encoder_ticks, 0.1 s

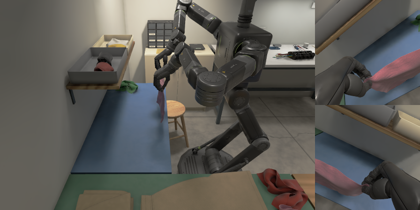R joints 123 38 -129 131 54 -50 115, 399 -81 1054, -3 28 -96, 100 -1 -3, 0, tips 15 40 125, 22 52 126, 5 49 126, -13 47 121, -28 49 109. L joints 82 47 -81 131 54 -89 82, 399 127 1055, -3 -5 -100, -100 1 3, 0, tips 14 -43 122, 22 -54 125, 4 -54 125, -13 -50 121, -28 -52 109. Torso joints 369. Base. Camera 430 1033 1538, -1 -84 -55, -100 1 0
3445,2476,584,3542,2667,1474,3359,0,15,40,125,22,52,126,5,49,126,-13,47,121,-28,49,109,2985,2584,1129,3540,2660,1039,2986,0,14,-43,122,22,-54,125,4,-54,125,-13,-50,121,-28,-52,109,369,0,0,2048

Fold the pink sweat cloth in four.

3403,2484,602,3533,2642,1460,3353,0,17,58,119,21,42,122,4,43,124,-13,47,121,-28,49,109,2970,2584,1118,3532,2642,1053,2984,0,16,-51,119,21,-47,123,4,-53,124,-13,-50,121,-28,-52,109,370,0,0,2048
